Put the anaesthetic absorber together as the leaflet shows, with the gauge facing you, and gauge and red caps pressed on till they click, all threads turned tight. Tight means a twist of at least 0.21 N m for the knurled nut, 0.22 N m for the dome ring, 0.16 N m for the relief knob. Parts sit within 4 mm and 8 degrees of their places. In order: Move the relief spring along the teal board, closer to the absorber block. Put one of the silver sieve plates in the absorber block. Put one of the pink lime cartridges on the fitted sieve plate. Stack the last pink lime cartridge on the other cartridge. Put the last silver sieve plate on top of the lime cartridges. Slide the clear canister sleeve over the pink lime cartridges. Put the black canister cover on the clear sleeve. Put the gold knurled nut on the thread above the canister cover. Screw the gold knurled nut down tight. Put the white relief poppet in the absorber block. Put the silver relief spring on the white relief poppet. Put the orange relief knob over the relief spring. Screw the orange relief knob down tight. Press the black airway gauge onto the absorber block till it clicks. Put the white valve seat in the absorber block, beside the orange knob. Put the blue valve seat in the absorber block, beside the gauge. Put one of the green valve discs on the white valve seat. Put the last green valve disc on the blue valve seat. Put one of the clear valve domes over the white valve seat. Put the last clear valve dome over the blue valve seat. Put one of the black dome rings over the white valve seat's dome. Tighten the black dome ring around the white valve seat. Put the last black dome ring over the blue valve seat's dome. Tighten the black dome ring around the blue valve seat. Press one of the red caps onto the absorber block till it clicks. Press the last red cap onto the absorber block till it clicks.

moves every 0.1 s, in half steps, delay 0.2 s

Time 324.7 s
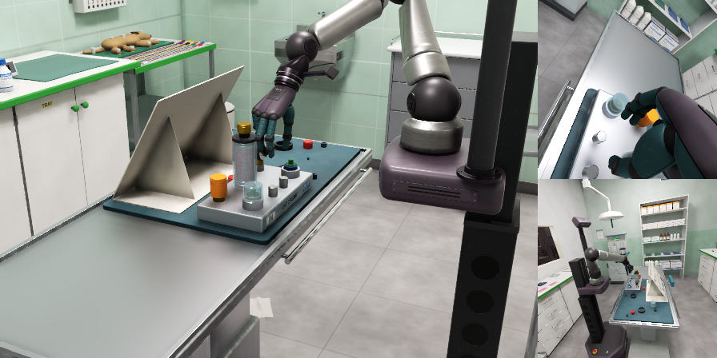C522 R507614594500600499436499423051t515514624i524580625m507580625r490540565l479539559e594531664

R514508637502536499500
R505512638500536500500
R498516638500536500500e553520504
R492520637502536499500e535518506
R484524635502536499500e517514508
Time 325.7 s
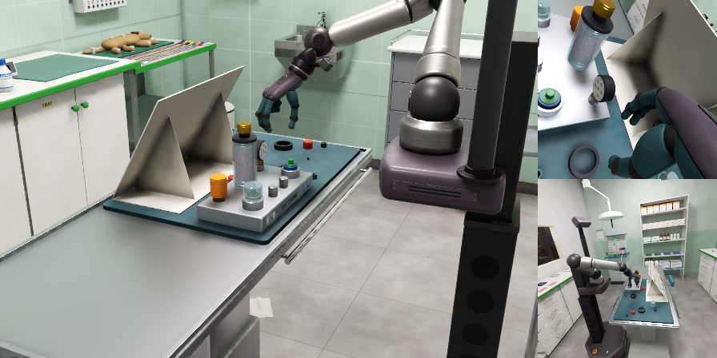C522 R506620651500600499406500466051t515514624i524580625m507580625r490540565l479539559e613538668

R448538621503534501500
R441540618503532501500
R436540610503532501500e428528526
R431542603503532501500
R435540586501530502500
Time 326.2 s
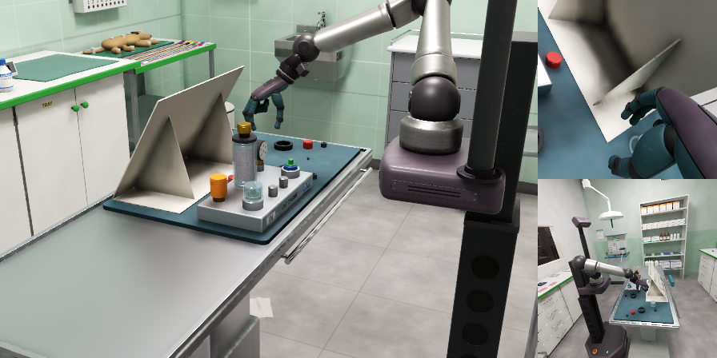C522 R496628677500600499401500490051t515514624i524580625m507580625r490540565l479539559e602543673

R444536568501526502500
R464524540501518502500
R481512518503510501500
hold
hold
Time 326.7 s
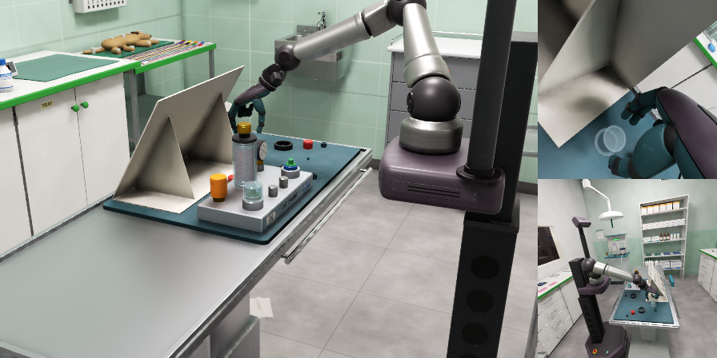C522 R484636693500600499400500509051t515514624i524580625m507580625r490540565l479539559e590547676

R501498497
hold
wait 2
R501498494
hold
hold
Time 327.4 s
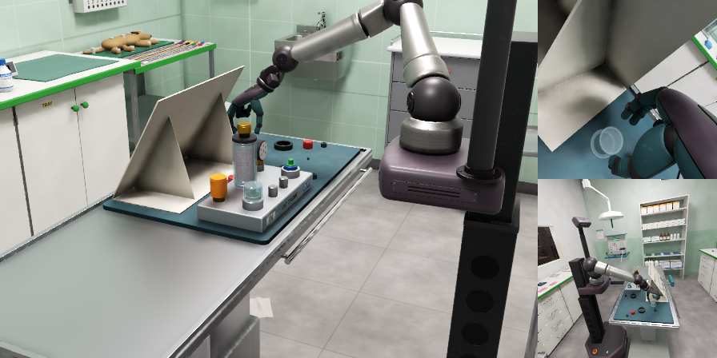C522 R484637693500600500400500509051t515514624i524580625m507580625r490540565l479539559e589546675

hold
hold
R501512497
R499524496
R499532496
R501532497
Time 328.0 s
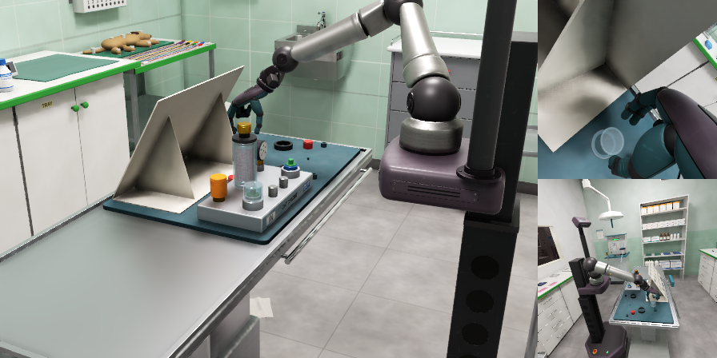C522 R484638693500600500400500509051t515514624i524580625m507580625r490540565l479539559e588547675

R503532498
R503528498
R501518497
hold
R501502497
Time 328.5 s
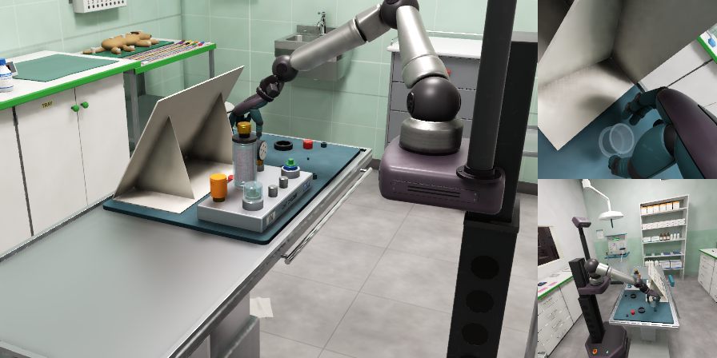C522 R484644693500600500400500509051t515514624i524580625m507580625r490540565l479539559e587549677

hold
hold
hold
R502500499t500505500i500495500m500495500
hold
Rt500505500i500495500m500495500
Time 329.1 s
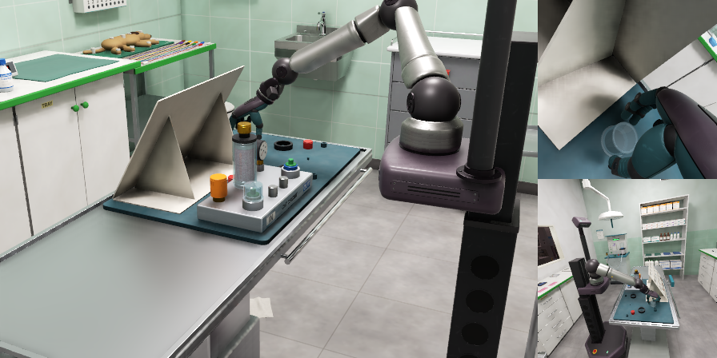C522 R483645693500600500400500509049t515515624i524579625m507579625r490540565l479539559e586549677

Rt500504500i500495500m500495500
Rt500504500i500495500m500495500
Rt500504500i500495500m500495500
Rt500501500i500499500m500499500
Rt500507499i499498500m500497499
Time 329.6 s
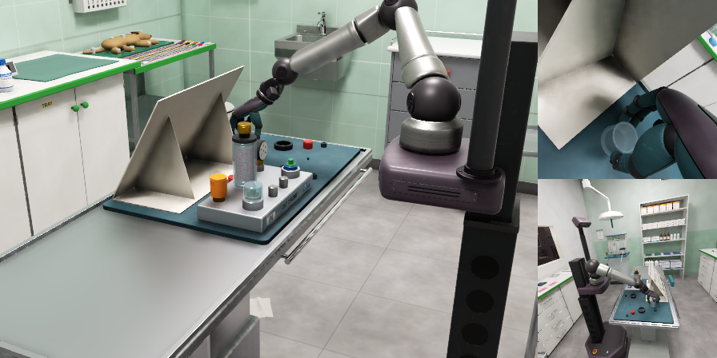C522 R483645693500600500400500509038t515519625i524571626m507572626r490540565l479539559e586550677

R501492497t501513497i499495499m499495498r500500497l500500498
R502480496t501516497i499493499m499493498l501500497
R509468484500498500500t501514497i499493498r500500497
R521462467500494500500t501515497i499491498m500491498r500500497l501501497
R536458442500490500500
R549454422500488500500r499500497l500500498
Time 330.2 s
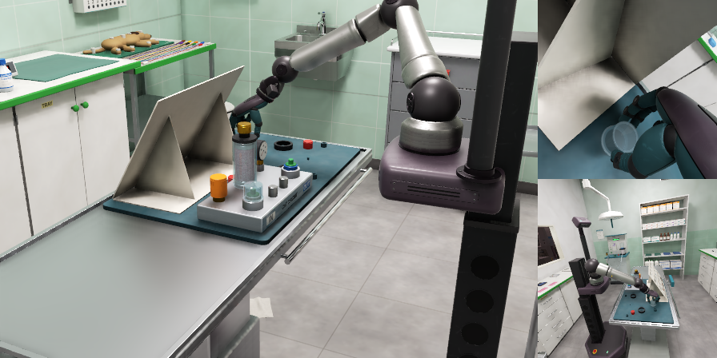C522 R485641691500600500400500508035t515521624i524571625m506572625r491540562l480539556e588547675

R557452405500486500500r499500497l500500498e556446465
R561450397500486500500e557444460
R562452391499486498500e557444455
R561454390499488498500r500501499l500501499e554444447
R559456386497488499500e552448444
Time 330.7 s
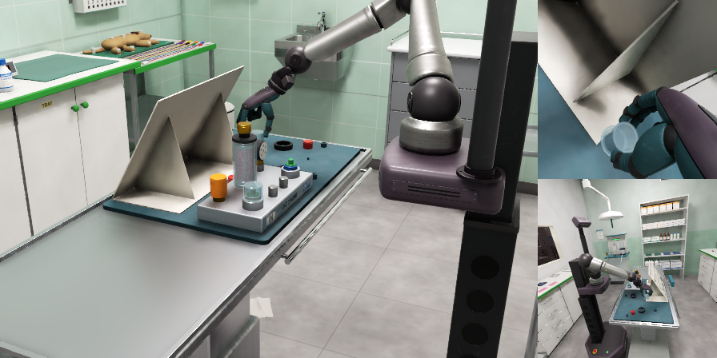C522 R495633674499600500400499500035t515521624i524571625m506571626r490540558l479539553e599535667

R558458385497488499500e551452442
R554460383500486500500r500501499l500501499e546454443
R550464380500484500500e542460444
R546468378500484500500e536464445
R541472377499482498500t500515497i499493498r500501499l500501499e529470450
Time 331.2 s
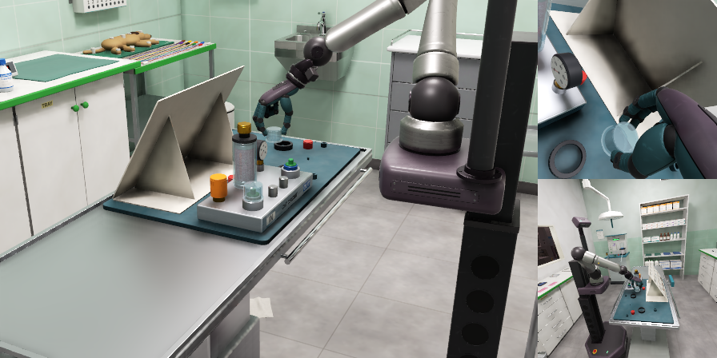C522 R507623648499600501401499489035t515521624i524571625m506571626r490541557l478541552e609524655

R534478377499482498500e517472457
R526486377497480499500e503476465
R518500392497480499500e486480476
R510518417497482499500e468486488
R504526447500486500500e465492497
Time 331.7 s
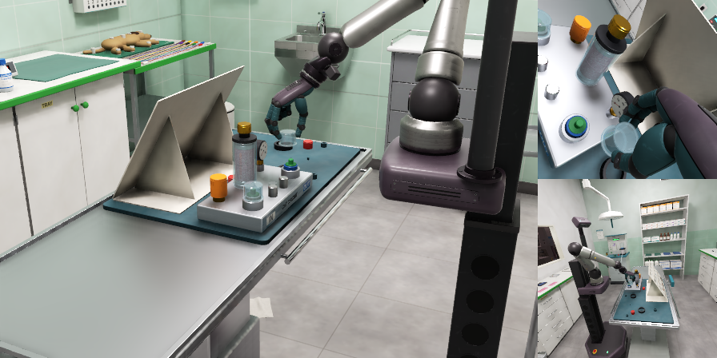C522 R514619623500600500403500476035t514521624i524571625m506571626r490542556l478542551e612517645

R501520473
hold
R502500496498500501500
hold
hold
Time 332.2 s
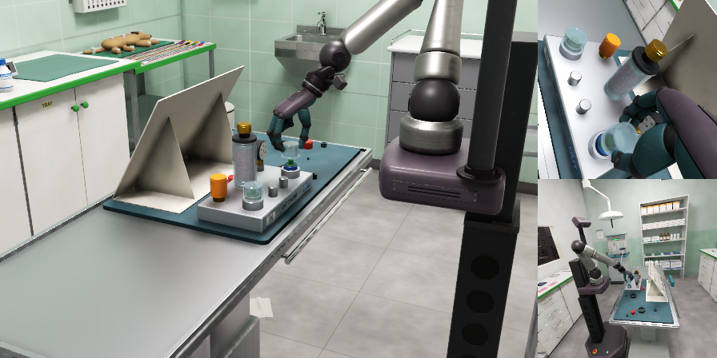C522 R514622616500600500404500470035t514521624i524571625m506571626r490542556l478542551e607516644

R501508502502500499500
R501516502
R501524502
R500528500
R500530500
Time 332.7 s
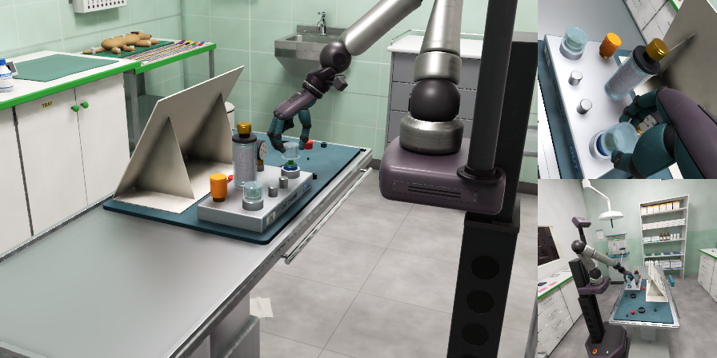C522 R514624616500600500404500471035t514521624i524571625m506571626r490542556l478542551e605516644

R502532499
R503524501t502515497i499493499m500492497r499501500
hold
R500504500501500502500
hold
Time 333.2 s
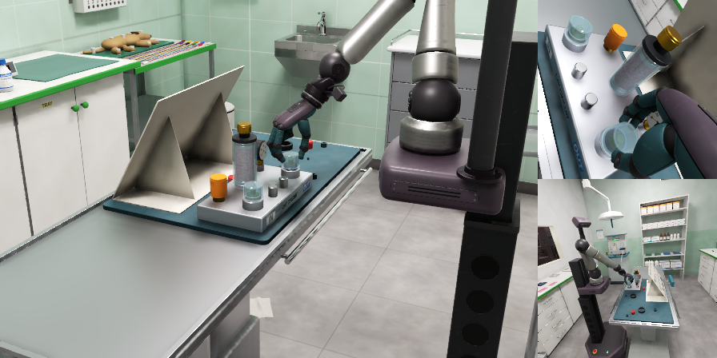C522 R514630616500600500404500471035t515521624i524571625m506571626r490543556l478542551e599515644

R502500499
hold
Rt501508499i499496500m500496499
Rt500499500i500499500m500499500
R502500499500498500500t500498500i500502500m500502500
Rt500496500i500504500m500504500
R501500502t500493500i500509500m500509500r500499502l500499501
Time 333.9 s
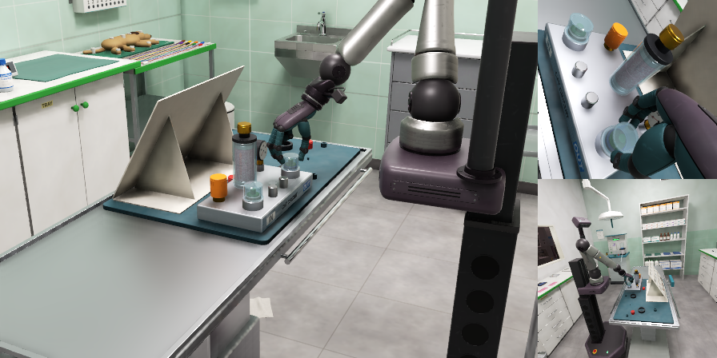C522 R514630616500600501404500471037t515519625i524571626m506572625r489543556l478542551e599515643

Rt500495500m500507500r501497503l501497503
Rr500498506l501498506
Ri500501500r500499504l501498505
Rl500500502
Rt500501500r500500502l500500502
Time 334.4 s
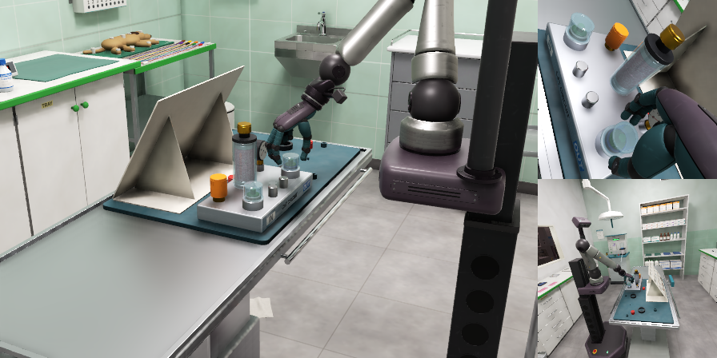C522 R514630616500600501405500470052t515513625i524580626m506580625r490540561l478539555e599515644

hold
R501500502r500500502
Rr500500502l501500502
Rr500500502
Rr500500502
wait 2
R503486501t500492500i500507500m500507500
R504474502500502500500
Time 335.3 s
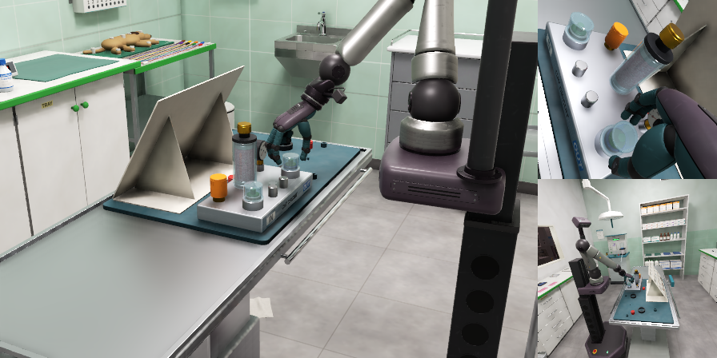C522 R514630616500600501405500470051t515514625i524580626m506580625r490540566l479539560e599515644

R509458513500508500500t500494500
R514454532500516500500
R522466562500526500500
R527486588500534500500
R520516602499540498500
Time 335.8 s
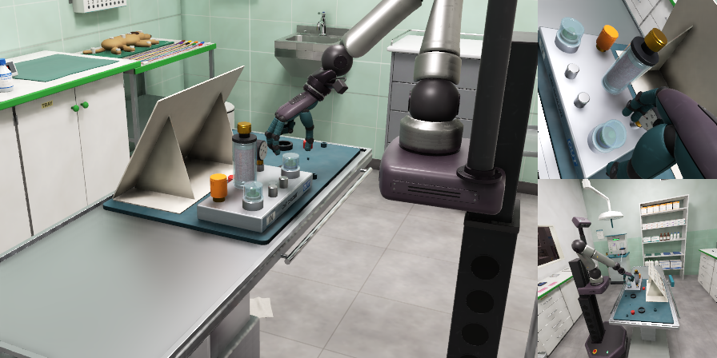C522 R516623621500600501403500477066t515506625i524587626m506587625r490540566l479539560e610515642

R509540604499542498500
R494556593500540500500
R483564579500538500500
R477564563500534500500
R476564547501532502500
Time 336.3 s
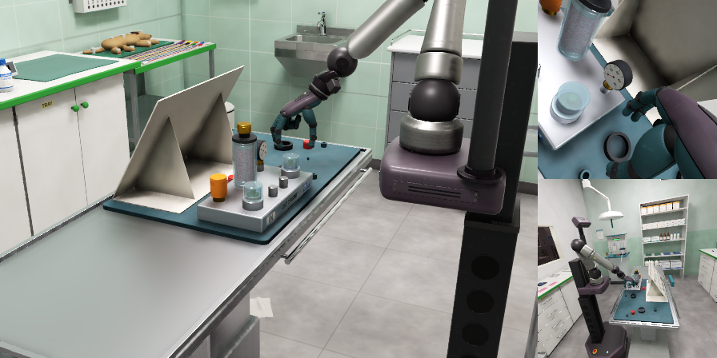C522 R517631641500600499400500506066t515506625i524587626m506587625r490540566l479539560e603513640

R482548531503524501500
R489526517
hold
hold
R503500501
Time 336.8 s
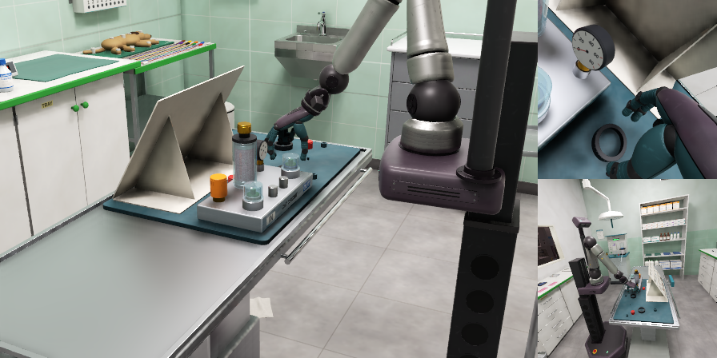C522 R514640648500600499402501521066t515506625i524587626m506587625r490540566l479539560e585512637

hold
R502504499
R502520496501500502500
R501538494
R502546496
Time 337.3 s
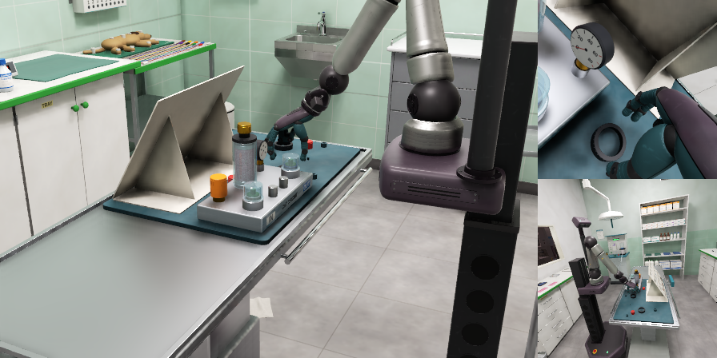C522 R514641648500600500402500521066t515506625i524587626m506587625r490540566l479539560e583512637

R502542499
R503528501
hold
hold
hold
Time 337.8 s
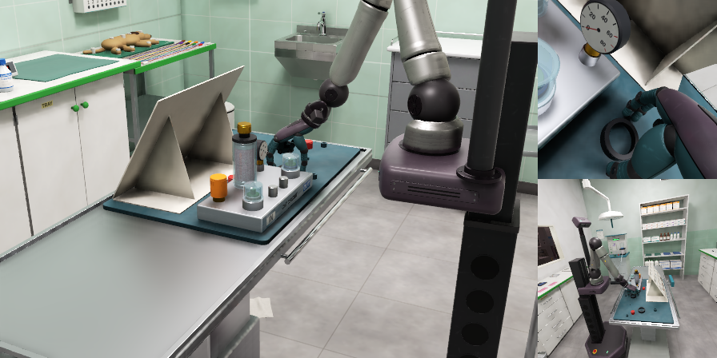C522 R514649647500600500402500521066t515506625i524587626m506587625r490540566l479539560e575516640

Rt500501500m500499500
R502500499t500510500i500496500m500495500
hold
R502502499t500504500i500496500m500495500
Rt500502500i500495500m500495500
Rm500499500
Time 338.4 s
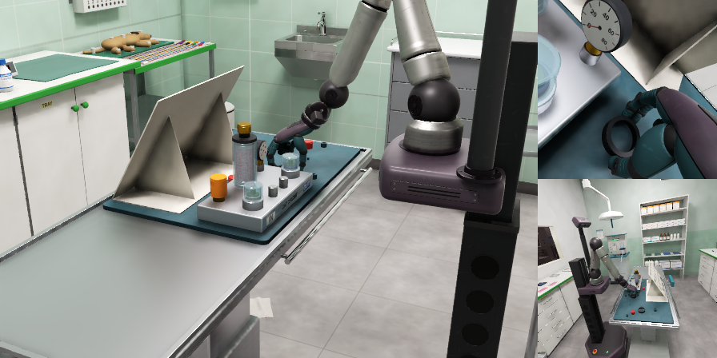C522 R514649647500600500402500521054t515514625i524583626m506582625r490540566l479539560e575516640

Rt500500499i499500500
Rt501516497i499494499m500493498r500500499l500500499
Rt502530493i499486498m500485496r500500497l500500497
R502492499t503534491i499483497m500483495
R502478499500496500500t502528494i499486498m500486497r500500497l501500497
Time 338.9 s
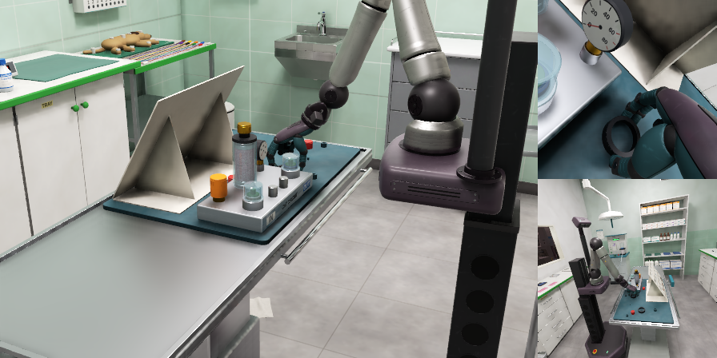C522 R514649647500600500402500521049t515516624i524581625m506580625r490540564l479539558e574516641

R504464495500490500500t502525495r500500497l501501498
R507454493500478500500t501521496i499489499m500489498l501501498
R509450492500470500500t501515498i499492499m500492499r500500497l500500498
R512448492500464500500t501510499i499494500m500494500l500500498
R512446490501462502500t500508499i499495499m500495499r500501497l500500498
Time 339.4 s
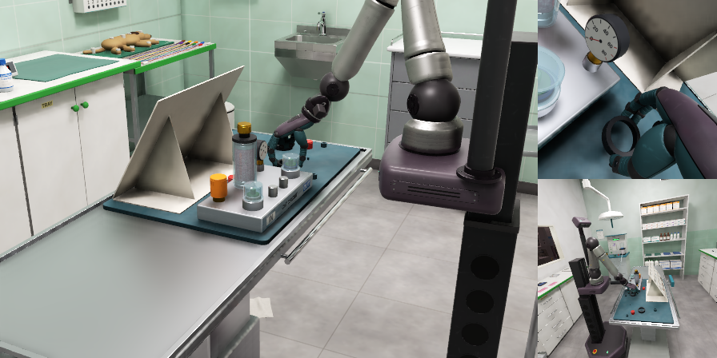C522 R514643646500600500401500511049t515516624i524580625m506580625r490540560l479540554e586515642

R514446486501458502500t500507499i500496500m500496499l500501498
R514444478501456502500e641592586
R513446472499454503500t501512499i500495500m500495499r500501499l500501499e618600580
R511450466499452503500t501515499i499494500m500493499l500501499e590598567
R510456460498452501500t501516498i499493499r500501499e559588557
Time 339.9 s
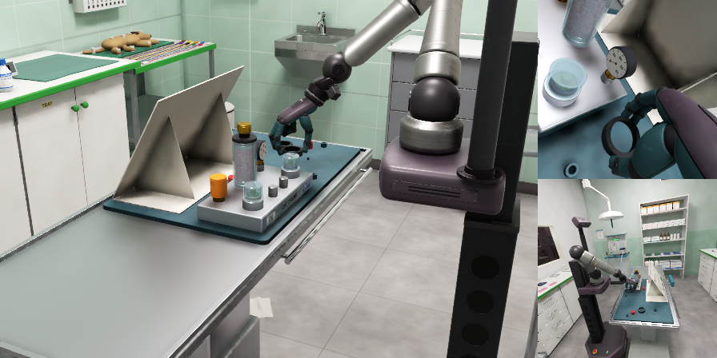C522 R517631642500600501403500478050t515515624i524580625m506580625r490541557l478541552e615529659

R508460454500452500500t501515498r499501499e533578550
R505464449500452500500t501513498e511566546
R502468446500452500500
R499470443500452500500t500511499i499494500m500494499r500501499
R497474442499452498500i499495500
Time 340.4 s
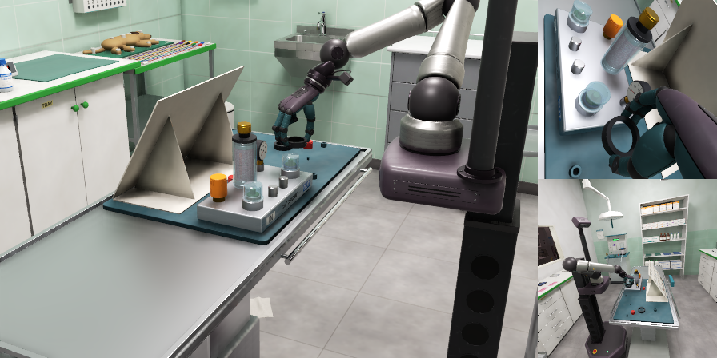C522 R518623633499600501414500449050t515515624i524580625m506579625r489542556l478542551e622544669

R494476437497452499500
R491480436497452499500
R487482434500452500500
R486484432500452500500
R482486430500452500500
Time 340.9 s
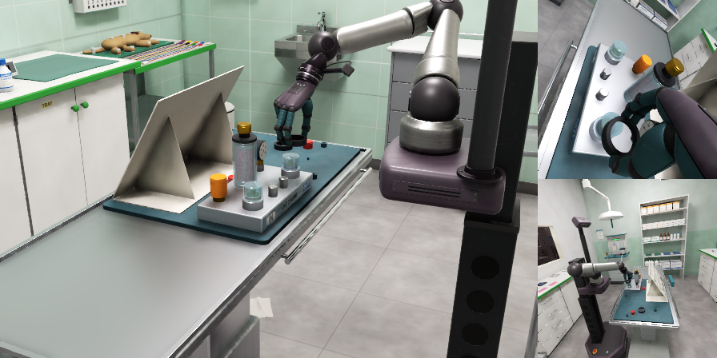C522 R517619620499600500437499422050t515515625i524580626m506579625r490543556l478542551e612552676

R481490428500452500500
R479492428500452500500m500495499
R477494426500452500500
R475496426497452499500e385528504
R473498427498452501500e382528496
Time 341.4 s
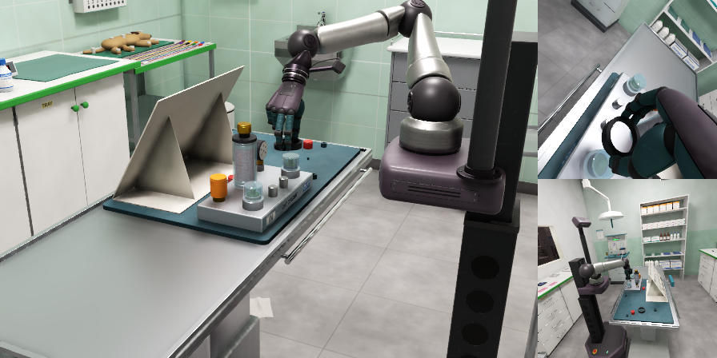C522 R513617606499600500468500405050t515515625i524580626m506580625r490543556l478542551e592555680

R470500426500452500500e380528489
R469500427500452500500
R469502427500452500500
R467504428500454500500
R465506429500454500500
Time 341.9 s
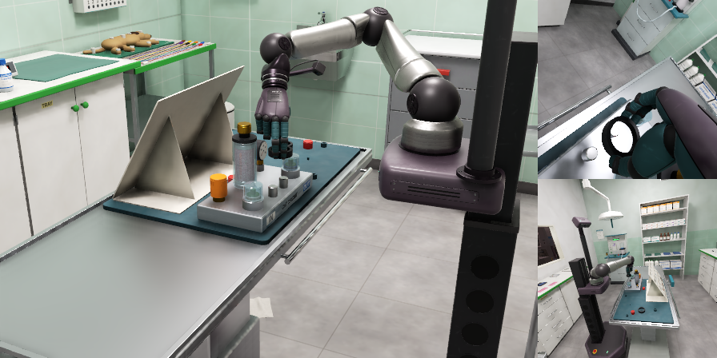C522 R505617589500600499507499400050t515515625i524580626m506580625r490543556l478542551e567561677

R465508432500452500500
R464510435498452501500
R465512439499452503500
R465512444501452502500e408530436
R470512451501452502500e413532433
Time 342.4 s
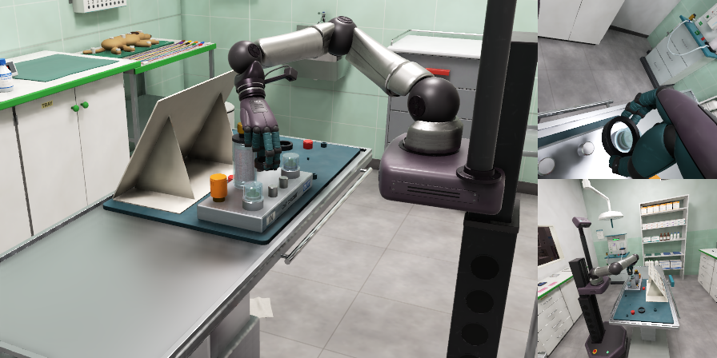C522 R497619575500600499540499408050t515515625i524580626m506580625r490543556l478542551e544566666

R475518462500456500500
R483526475500464500500
R491524487500474500500
hold
R502504499
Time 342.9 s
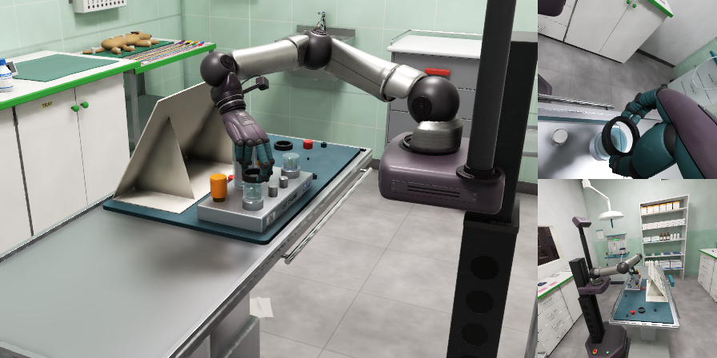C522 R493623569500600499563499422050t515515625i524580626m506580625r490543556l478542551e530572655

hold
hold
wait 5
R502502503
R499508503502500499500
R499514503
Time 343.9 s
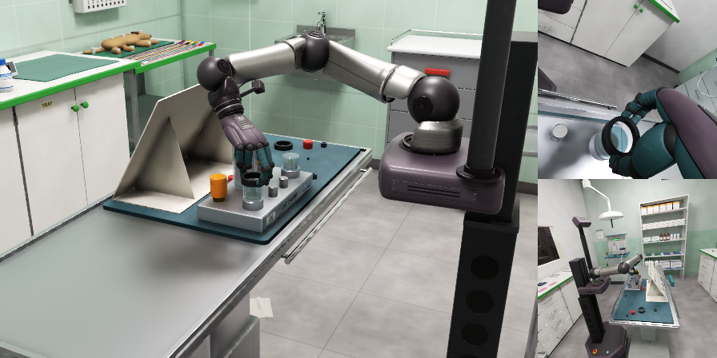C522 R492624569500600499564499424050t515515625i524580626m506580625r490543556l478542551e529572654

R501516502
R503512501
hold
hold
hold
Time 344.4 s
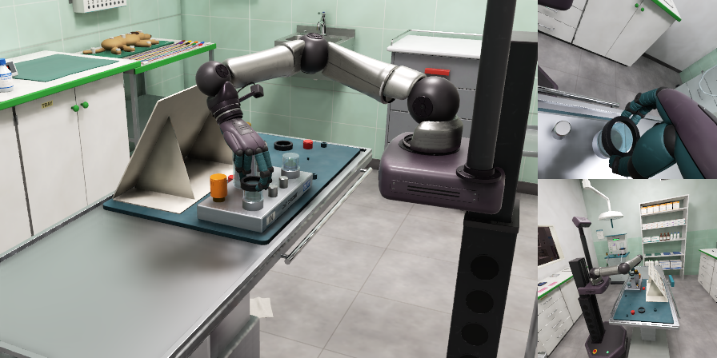C522 R492627569501600500564499423050t515515625i524580626m506580625r490543556l478542551e529573654

R503516501
R503532501
R503540501
R503536501
R503522501
hold
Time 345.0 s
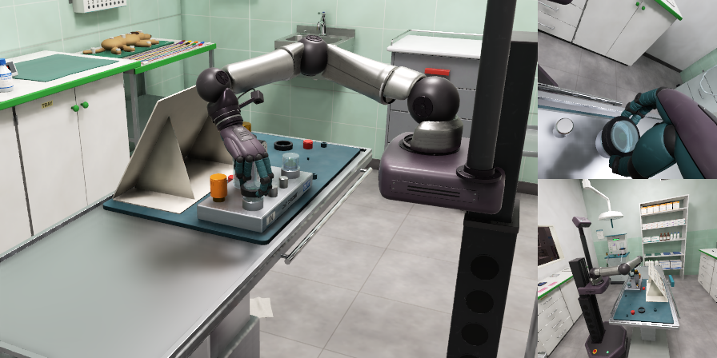C522 R492632569501600500564499423050t515515625i524580626m506580625r490543556l478542551e528576654

hold
hold
R503500501500544500500e532492534
R502500503501590502500t502511499i500496500
R502500503501624502500e589442573
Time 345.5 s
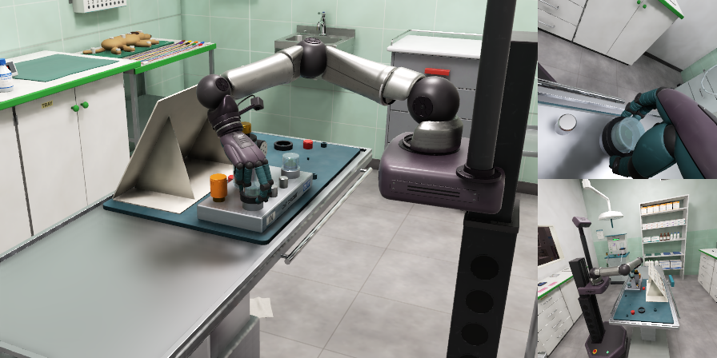C522 R492634569501600500560500420050t514515625i524580626m506579625r490543556l478542551e529576655

R502500503498634501500
R502500503497630502500
R502500503497622502500
R502500503498608501500
R502500503498590501500e549328400
